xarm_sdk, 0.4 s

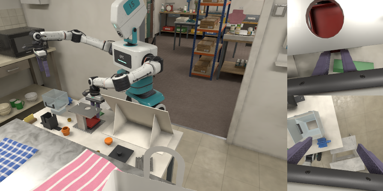R 570 -380 278, 0 0 -100, 0 -100 0, 128. L 406 12 23, 12 5 -99, 39 -92 0, 27. Base. Camera 889 1083 810, -57 -66 -48, -76 66 0
right.set_servo_cartesian([570.0, -379.9, 277.8, 180.0, 0.0, 0.0])
right.set_gripper_position(850)
left.set_servo_cartesian([406.1, 11.9, 22.6, 179.9, -7.4, 23.0])
left.set_gripper_position(178)
base.move(0.0, 0.0, 0.0)

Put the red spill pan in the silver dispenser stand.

right.set_servo_cartesian([570.1, -379.8, 277.8, 180.0, 0.0, 0.0])
left.set_servo_cartesian([406.3, 11.9, 21.7, 180.2, -7.0, 23.0])
left.set_gripper_position(298)
base.move(-0.1, 0.1, 0.0)
